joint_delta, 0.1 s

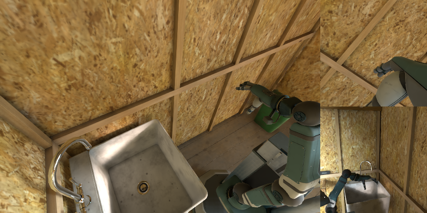R joints 101 -18 49 83 3, 21 -280 1213, -7 -47 -88, -21 -85 48, 96, tips 15 -12 123, 21 106 124, 4 106 125. Torso joints 199. Camera 565 -47 1704, -30 -59 -74, -87 49 -3

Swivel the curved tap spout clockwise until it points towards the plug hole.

R500487525487500500 T520
